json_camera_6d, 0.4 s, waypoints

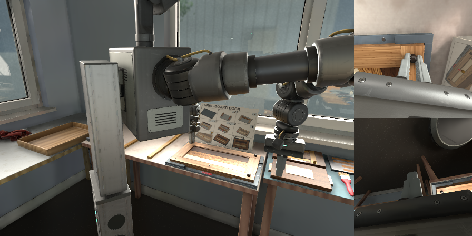R 340 180 702, -1 95 30, -90 -14 42, 0. L 96 149 1349, 0 95 30, 67 -23 71, 14. Base. Camera 593, 0 -95 -30
{"right": {"position": [0.340, 0.180, 0.702], "rotation": [-0.445, 0.269, -0.854, -0.896, -0.140, 0.422], "gripper": 0.000}, "left": {"position": [0.096, 0.149, 1.349], "rotation": [-0.742, -0.204, 0.639, 0.671, -0.226, 0.706], "gripper": 0.014}, "base": [0.000, 0.000, 0.000]}

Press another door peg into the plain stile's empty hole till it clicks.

{"right": {"position": [0.340, 0.180, 0.702], "rotation": [-0.445, 0.269, -0.854, -0.896, -0.140, 0.422], "gripper": 0.000}, "left": {"position": [0.096, 0.150, 1.348], "rotation": [-0.742, -0.203, 0.640, 0.671, -0.218, 0.709], "gripper": 0.030}, "base": [0.000, 0.000, 0.000]}
